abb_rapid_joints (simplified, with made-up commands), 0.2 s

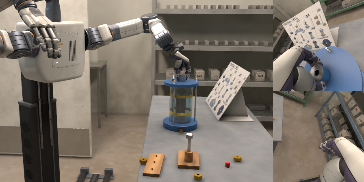R joints 118 76 -84 108 -93 88 -148, 498 -378 450, 0 0 -100, 100 0 0, 96, tips 15 -12 123, 21 106 124, 4 106 125, -13 107 122, -28 104 102. L joints 120 63 -125 112 67 -98 118, 504 415 256, -2 3 -100, -29 -96 -2, 30, tips 15 -24 124, 23 -69 125, 7 -69 125, -11 -43 56, -22 -42 51. Torso joints 734. Base. Camera 1386 -1022 577, -61 76 -23, 78 63 0
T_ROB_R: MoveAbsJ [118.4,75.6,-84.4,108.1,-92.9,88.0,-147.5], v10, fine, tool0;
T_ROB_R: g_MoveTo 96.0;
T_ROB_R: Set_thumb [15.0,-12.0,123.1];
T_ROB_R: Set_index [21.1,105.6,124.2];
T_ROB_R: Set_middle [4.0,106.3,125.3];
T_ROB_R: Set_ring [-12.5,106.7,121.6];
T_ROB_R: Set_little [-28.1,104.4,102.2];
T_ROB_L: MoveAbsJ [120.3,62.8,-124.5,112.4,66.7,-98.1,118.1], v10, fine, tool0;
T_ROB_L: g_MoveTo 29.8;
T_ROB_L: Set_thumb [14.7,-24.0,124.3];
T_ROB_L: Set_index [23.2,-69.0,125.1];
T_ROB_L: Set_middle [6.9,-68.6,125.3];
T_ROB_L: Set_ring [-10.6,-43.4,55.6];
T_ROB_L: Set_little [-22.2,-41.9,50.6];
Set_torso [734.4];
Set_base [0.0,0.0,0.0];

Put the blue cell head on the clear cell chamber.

T_ROB_R: MoveAbsJ [118.4,75.7,-84.4,108.2,-92.9,88.0,-147.6], v10, fine, tool0;
T_ROB_R: Set_thumb [14.9,-12.0,123.1];
T_ROB_L: MoveAbsJ [119.9,62.8,-124.4,112.5,66.5,-98.1,118.4], v10, fine, tool0;
T_ROB_L: g_MoveTo 17.1;
T_ROB_L: Set_thumb [14.7,-23.0,124.3];
T_ROB_L: Set_index [23.2,-69.9,125.1];
T_ROB_L: Set_middle [6.9,-69.6,125.3];
T_ROB_L: Set_ring [-10.8,-43.7,55.4];
T_ROB_L: Set_little [-21.4,-41.1,51.3];
Set_base [0.0,0.1,0.0];
